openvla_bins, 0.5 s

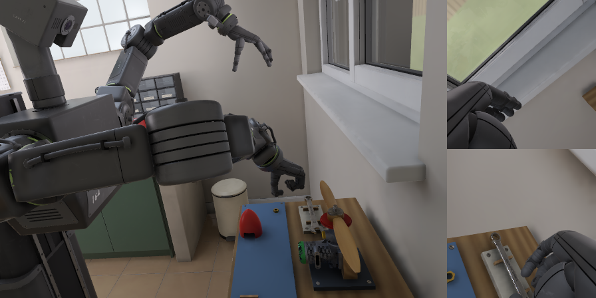R 159 111 754, 11 92 38, 90 -25 35, 12, tips 14 22 90, 14 56 92, 6 36 62, -8 34 55, -18 33 50. L 82 -240 872, 15 94 31, -99 12 9, 81, tips 13 10 103, 18 -89 104, 3 -90 105, -11 -90 102, -24 -88 86. Base. Camera 448, -15 -94 -31

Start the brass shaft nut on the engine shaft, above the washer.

121 143 166 131 123 127 40 128 128 128 128 128 128 128 128 128 128 128 128 128 128 128 128 128 128 128 128 128 255 128 128 128 128 128 128 128 128 128 128 128 128 128 128 128 128 128 128
